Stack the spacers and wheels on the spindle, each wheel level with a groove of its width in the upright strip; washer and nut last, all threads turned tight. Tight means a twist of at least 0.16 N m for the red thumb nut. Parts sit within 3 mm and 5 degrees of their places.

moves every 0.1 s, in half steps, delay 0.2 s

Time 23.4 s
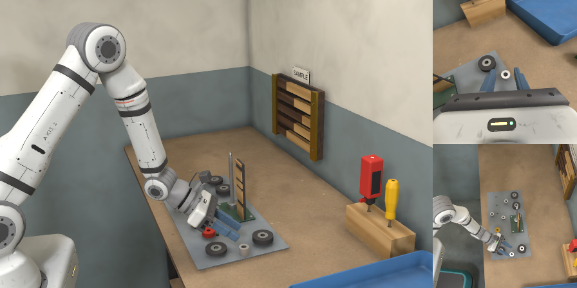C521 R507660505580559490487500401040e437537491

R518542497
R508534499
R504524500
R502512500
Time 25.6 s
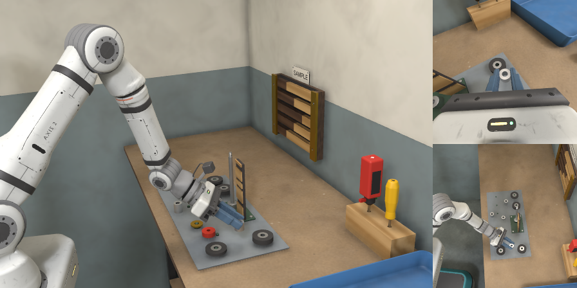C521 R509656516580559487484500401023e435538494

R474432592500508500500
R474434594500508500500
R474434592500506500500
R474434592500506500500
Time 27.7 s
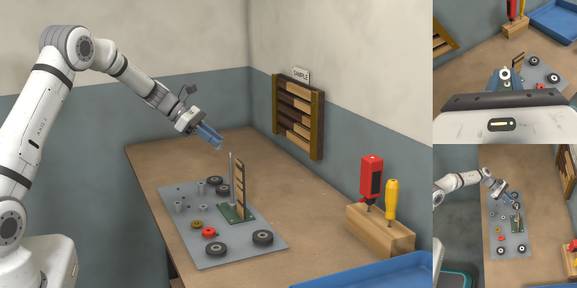C521 R499621566577559477472499404023e417539508

R524506494
R510510497
R504514498
R500514498
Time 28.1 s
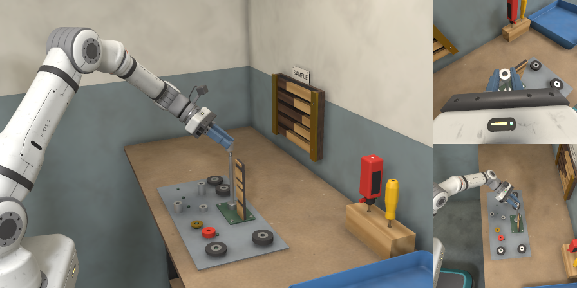C521 R506622564577559477472499404023e420540507

R500516498
R500516500
R500516502
R500514500
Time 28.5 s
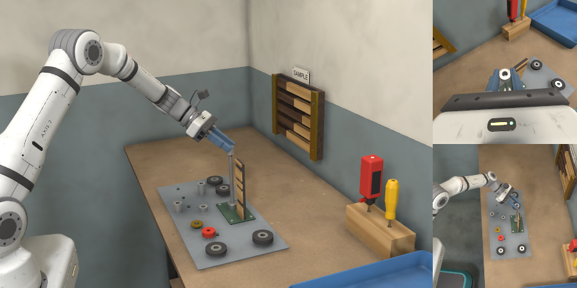C521 R506625564577559477472499404023e421541508

R500512500
hold
R500502500
hold
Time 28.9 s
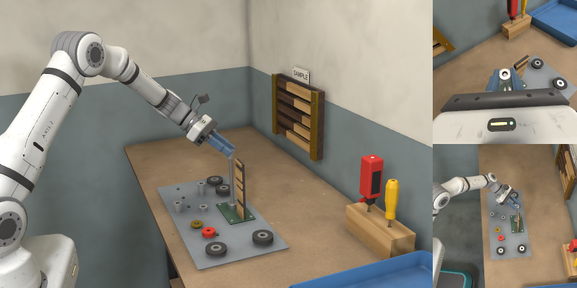C521 R506628564577559477472499404023e422542509

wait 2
R500514500
R500530500
R500554500
R498570500
R498582500
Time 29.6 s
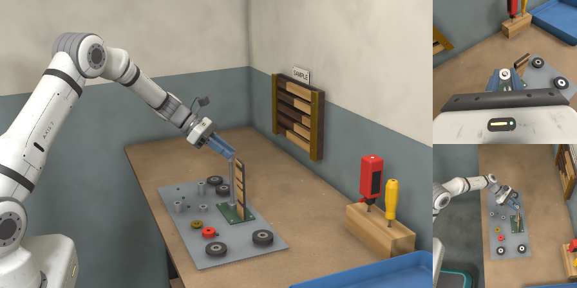C521 R506631564577559477472500404023e422544510

R500586500
R500588500
R500582500
R500572502
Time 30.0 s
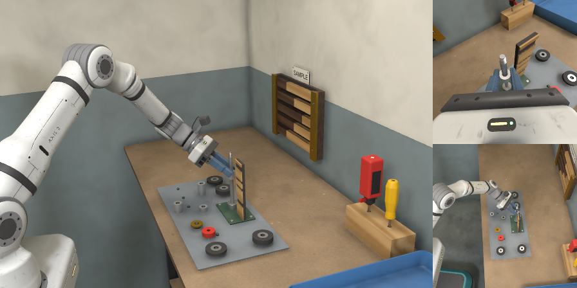C521 R506646564577559477472499404023e425552515

R500558500
R498540500
R498526500
R498512500
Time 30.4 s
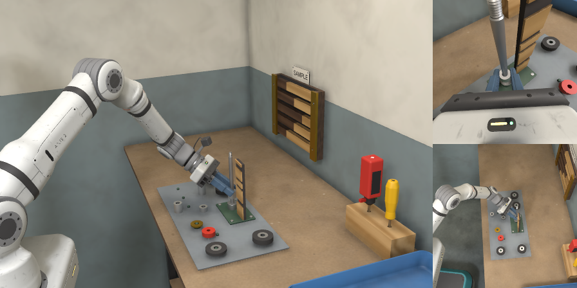C521 R506661564577559477472499404023e428561520

hold
R500502500
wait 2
R500502500500500500540
R500502500500500500540
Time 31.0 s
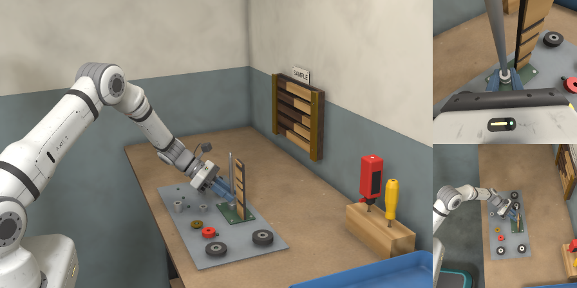C521 R506665564577559477472500404023e429563521

R500500500500500500540
R500498500500500500535
hold
hold
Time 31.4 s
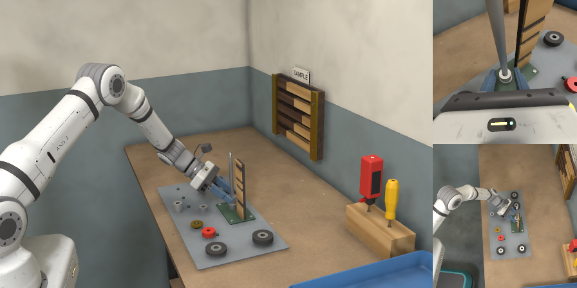C521 R506665564577559477472500404044e429563522

hold
hold
R488496503
R467488510500498500500
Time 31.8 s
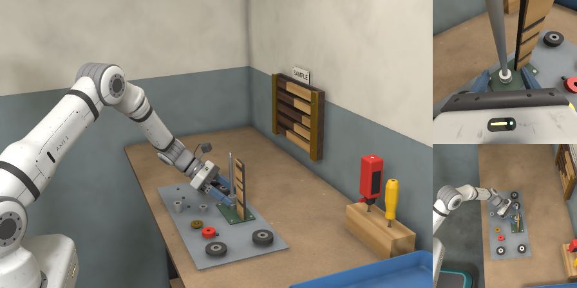C521 R506665564577559477472500404070e429563522

R454482525500490500500
R457484541500476500500
R473490550500466500500
R486496553500460500500
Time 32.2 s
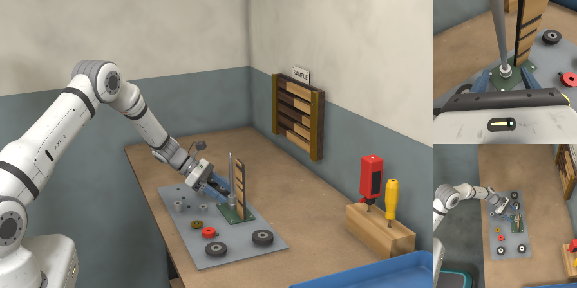C521 R501663566578559479474500403070e425561522

R495500552500460500500
R497500552502460500500
R495500550502460500500
R495498548500462500500
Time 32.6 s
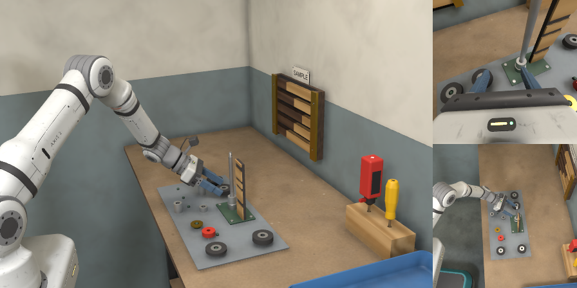C521 R497662577581559500500499400070e422558521

R495498542500466500500
R496500534500472502500
R494500524500478502500
R497500518500486500500
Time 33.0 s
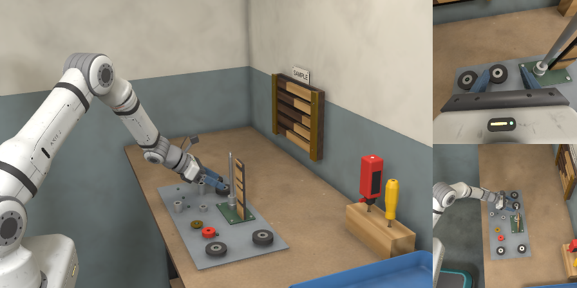C521 R496662587578559521526500403070e423556520

R499498512500492500500
hold
hold
hold
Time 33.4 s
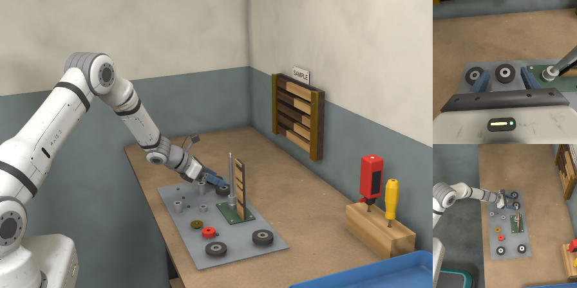C521 R495662591575559529536500407070e424556520

hold
hold
R512512503
R524524508
R527538510
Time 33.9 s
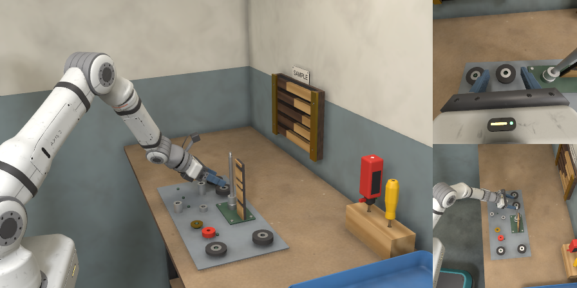C521 R496662591575559529537500407070e424556520

R520538507
R508532503
R502520502
R500510500
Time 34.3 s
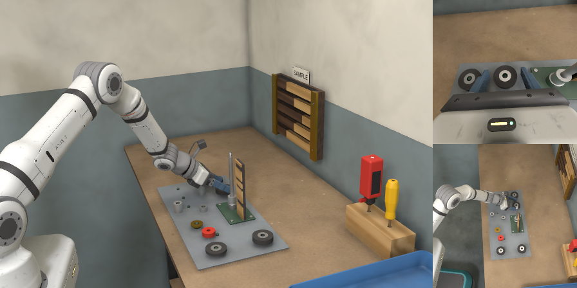C521 R500669592575559529537500407070e427562522

hold
hold
R500500500500498500460
R500500500500498500460
R500500500500500500460
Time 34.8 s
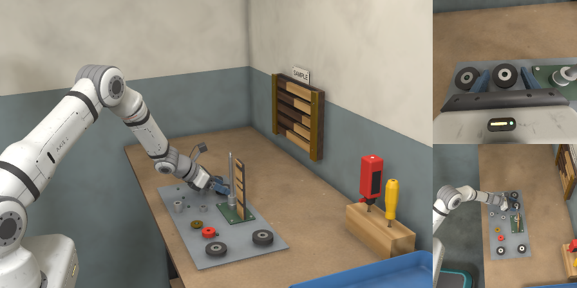C521 R500671592575559529537500407070e428564523

R500498500500500500460
R498498500500500500490
R500498500500500500490
R500496500500500500490
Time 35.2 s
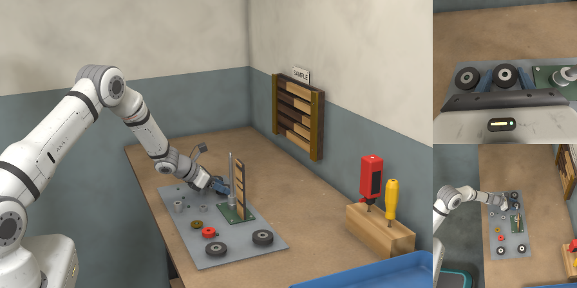C521 R500671592575559530537500407055e428564523

R500480500
R498456498
R493428491502504500500
R483414483500510500500
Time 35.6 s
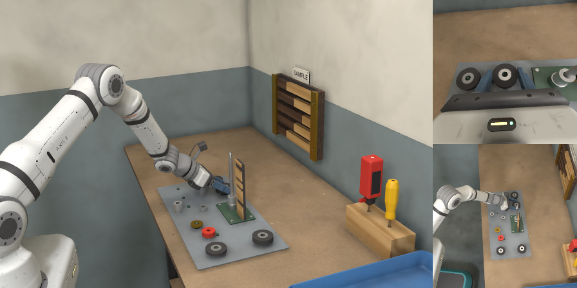C521 R500668592575559530537500407055e427563522

R470410466500518500500
R459416451500524500500
R460420441500530498500
R466420438498534500500
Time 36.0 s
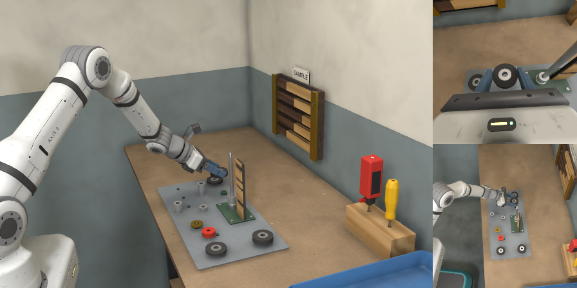C521 R496652588577559524530500404055e423551517

R482420441498538500500
R500420446500538500500
R523426453500538500500
R541430461500538500500
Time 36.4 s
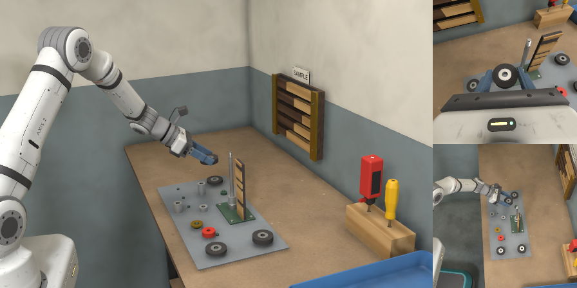C521 R490636576580559505507500400055e415540510

R556438470500536500500
R562452476498530500500
R554480475498522500500
R540506477500516498500
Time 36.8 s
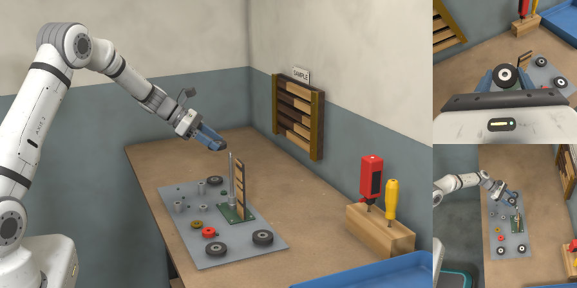C521 R499622568579560485481500402055e416537506

R521520481
R511520489
R502510494500500500500
hold
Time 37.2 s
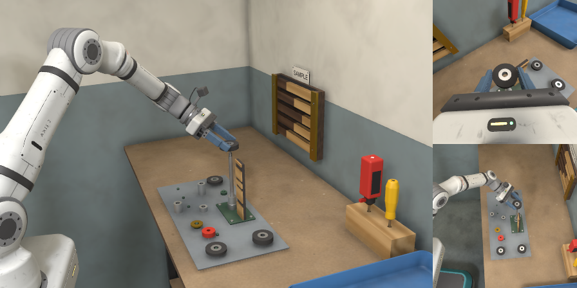C521 R506623564578559478472500404055e421540508

hold
R500500500
hold
R500502500
R500506500
R500514500
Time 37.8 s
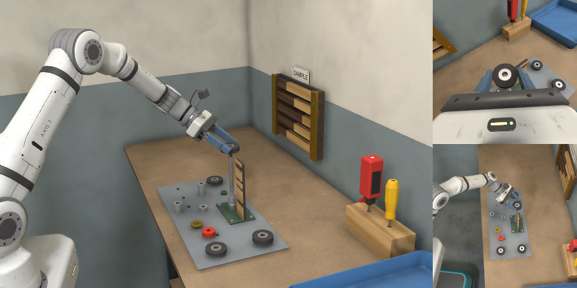C521 R506624564578559478472500404055e421541508

R500520500
R500524500
R500524500
R500532500
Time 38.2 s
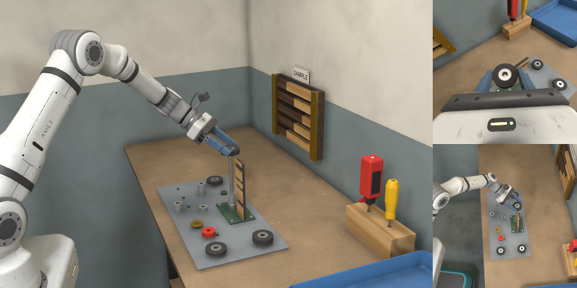C521 R506627564578559478472500404055e422542509

R500544500
R500562500
R500576500
R498584498
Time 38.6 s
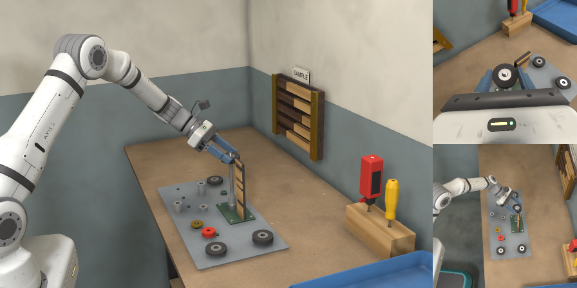C521 R506633564578559478472500404055e423545511

R498584500
R498576500
R500564500
R500548500
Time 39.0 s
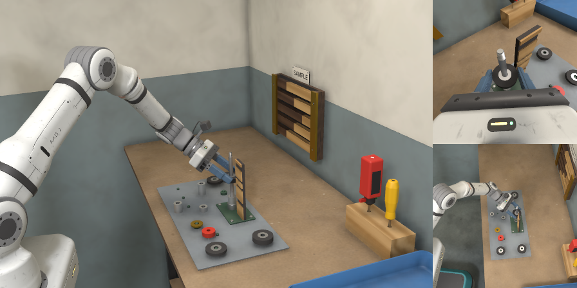C521 R506650564578559478472500404055e426553516

R500532500
R500518500
hold
hold
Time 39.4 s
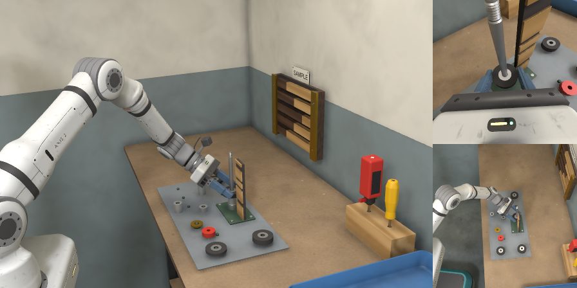C521 R506660564578559478472500404055e428560520

hold
R500500500500500500510
hold
hold
hold
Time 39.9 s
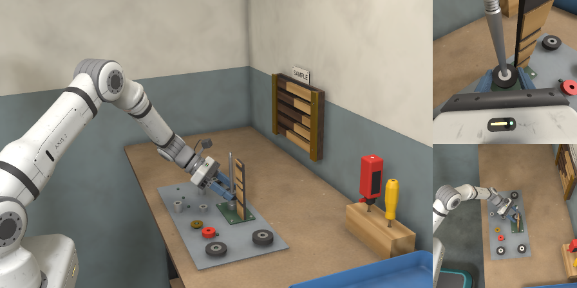C521 R506661564578559478472500404055e428560520

hold
hold
R488496503
R469488510
R448484525500492500500
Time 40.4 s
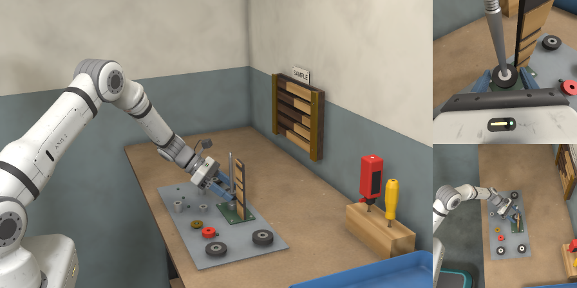C521 R506662564578559478472500404065e428560520

R437486540498480498500
R436492552498470498500
R444496558500466496500
R452500559500462496500
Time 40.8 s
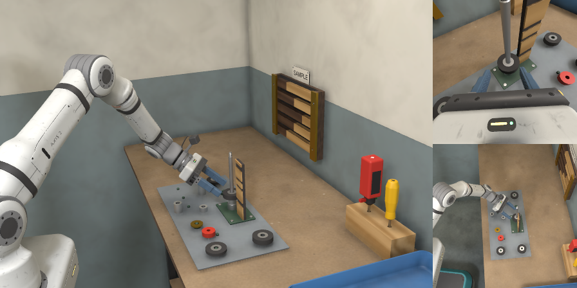C521 R496659570580558484481500402065e423557521

R454504559500462496500
R456502557500462498500
R458502553500464498500
R463500546500468498500
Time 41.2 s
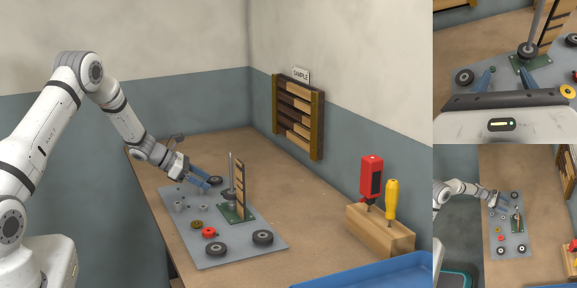C521 R486659582583556505506500400065e416555522

R467502538502474498500
R476500528502482498500
R485500519500488498500
R491500511500492500500
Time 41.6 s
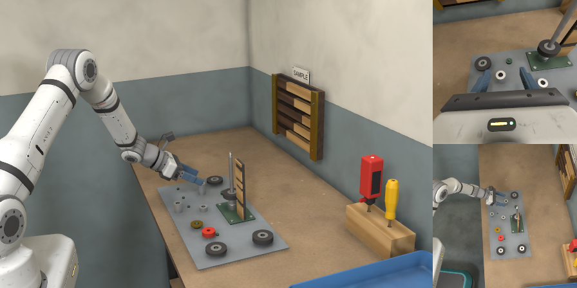C521 R479659591580555523527500404065e413554523

hold
hold
R500500500
hold
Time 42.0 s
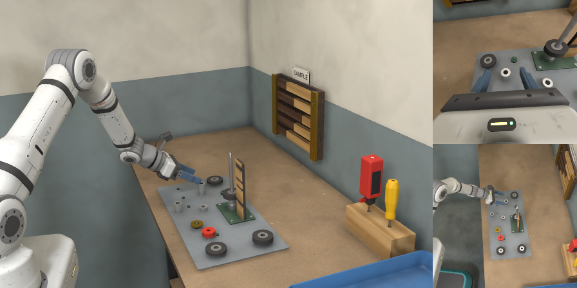C521 R477659593579555526531500405065e412554523

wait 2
R512514503500500500475
R524532508
R526546508
R518546505
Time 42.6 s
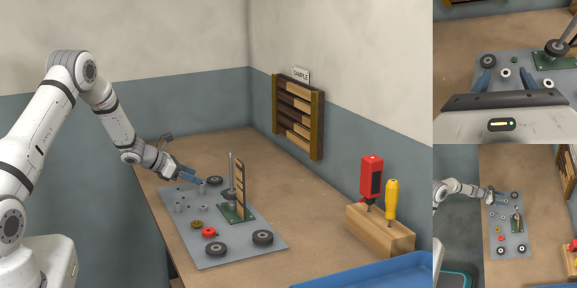C521 R479661593579555526531500405065e412555523

R508536501
R504524500
R502512500
R500504500
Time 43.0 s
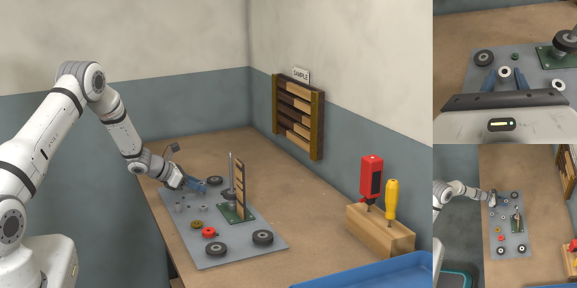C521 R482670594579555526531500405040e415562527

hold
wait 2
R500500500500500500460
hold
hold
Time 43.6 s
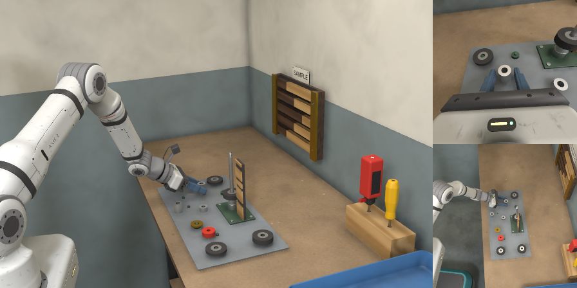C521 R482671594579555526531500405040e416563527

hold
hold
hold
R500496500
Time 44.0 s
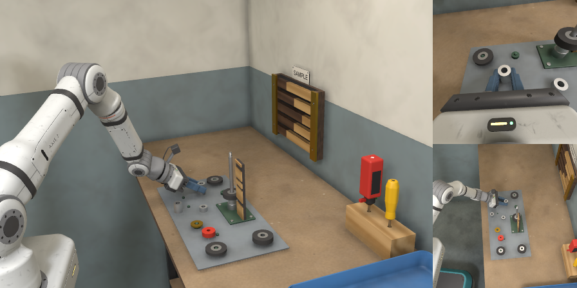C521 R482671594579555526531500405024e416563527

R500476498
R502454496500502500500
R513430483500510500500
R526416468500520500500
R537408454500528500500
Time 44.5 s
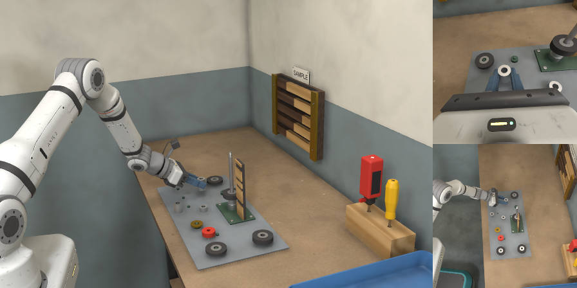C521 R482665594580555526531500405024e415560526

R541408449500532500500
R544408447500534500500
R544408447500534500500
R542408447498534500500
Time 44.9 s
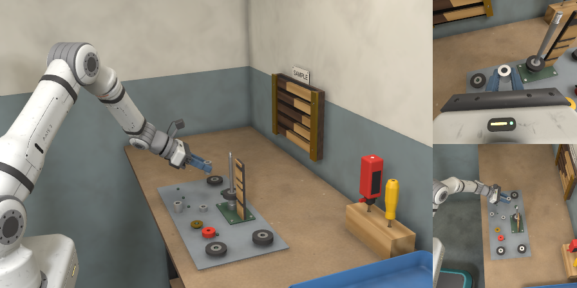C521 R489649586583555512515500401024e415550519

R542410447498534498500
R541414451500532498500
R537426452500528500500
R535452454500524500500
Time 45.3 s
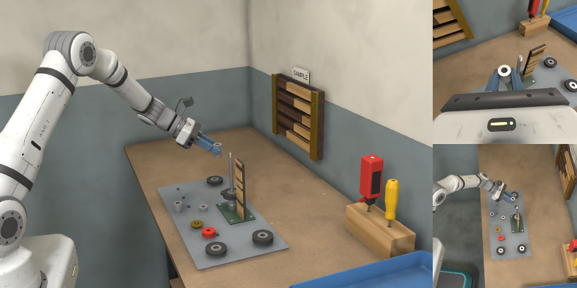C521 R497630575583555492491500400024e417542512

R531480460500518500500
R524504473500512500500
R513512485
R504510494
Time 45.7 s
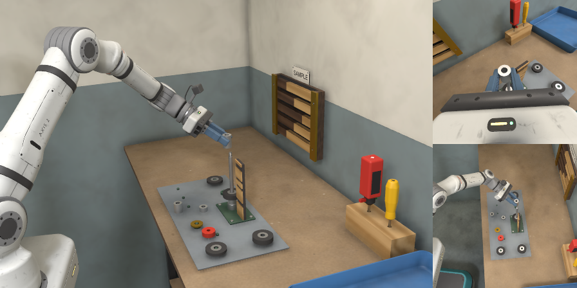C521 R505620565580555478473500404024e419540508

hold
hold
R500506500
R500512500
R500520500
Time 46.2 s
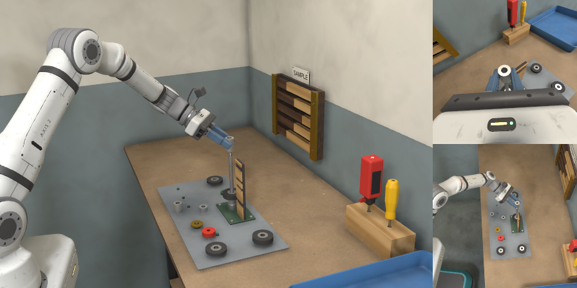C521 R506622564580555477472500404024e420541508

R500524500
R500530500
R500534500
R500548500
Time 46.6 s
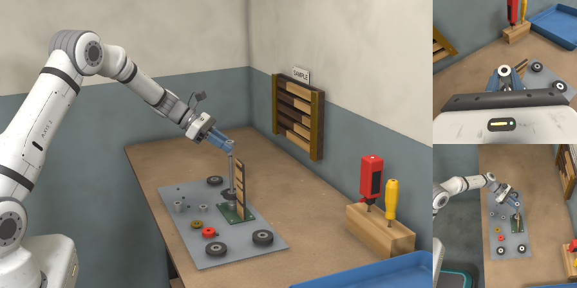C521 R506625564580555477472500404024e421542509

R500566500
R500584500
R500590500
R500582500
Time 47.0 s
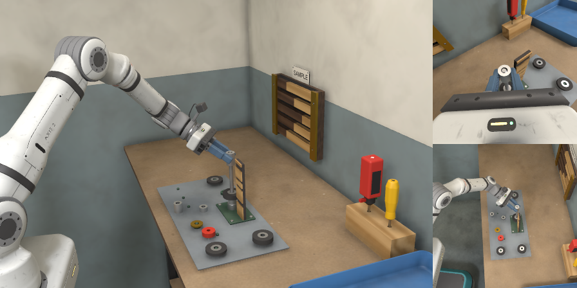C521 R506635564580555477472500404024e423547512

R500566500
R498546500
R498530500
R498516500
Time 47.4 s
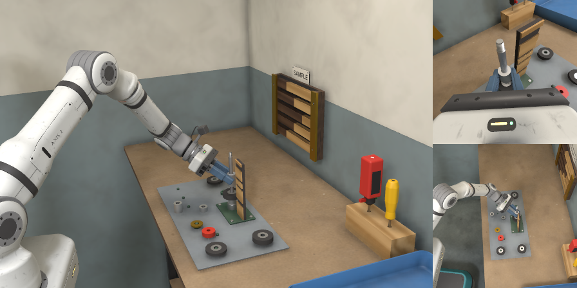C521 R506652564580555477472500404024e426556518

hold
R500500500
R500500500500500500500
hold
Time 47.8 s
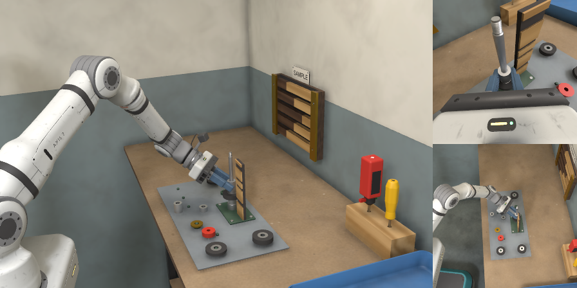C521 R506656564580555477472500404024e427558520

R500500500500500500540
R500500500500500500540
R500500500500500500540
R500500500500500500535
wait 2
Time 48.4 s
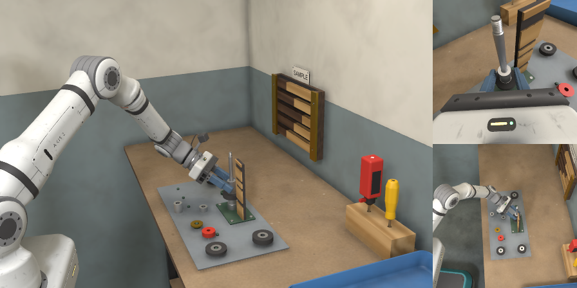C521 R506656564580555477472500404044e427558520

hold
hold
R490494501
R470488504
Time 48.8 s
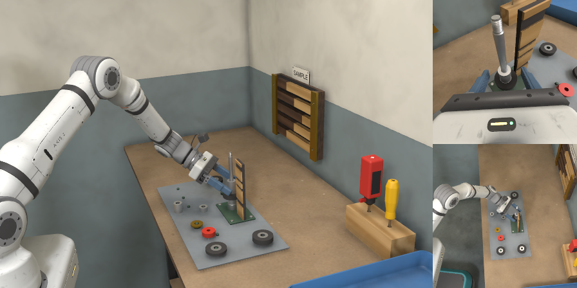C521 R506656564580555477472500404070e427558520

R449486491500498500500
R434492464500496502500
R438502432500496502500
R448510408502494504500
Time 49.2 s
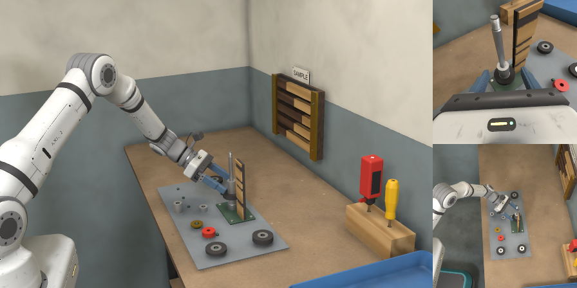C521 R501654564581555477473500404070e423555519

R461516397502494504500
R469516392500494504500
R477516392500492504500
R485518391500492504500
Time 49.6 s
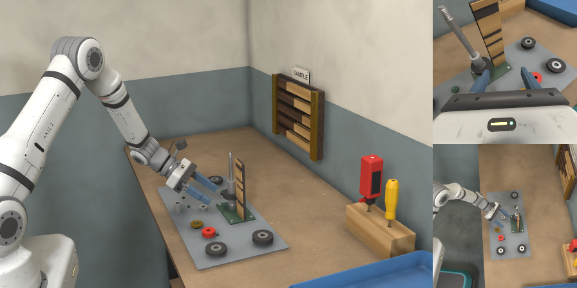C521 R490656547580557481477501403070e419545513

R495518391500492504500
R503518400500494504500
R508516414500494504500
R511512429500496504500
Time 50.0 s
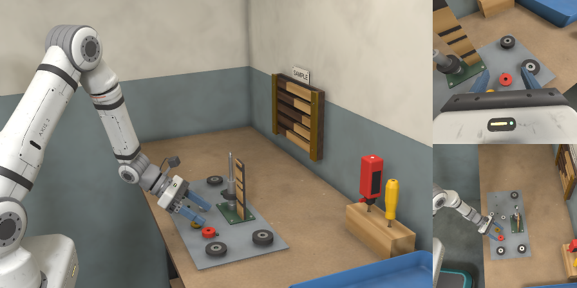C521 R486659526580558486483500402070e422538505

R510510447500496504500
R508506464
R505504480500498500500
hold
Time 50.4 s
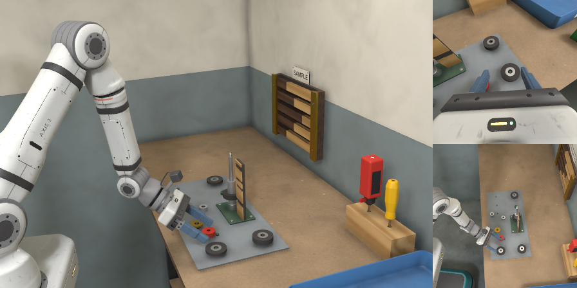C521 R488662511579561489486500401070e427536498

R500500498
hold
hold
hold
R514512499
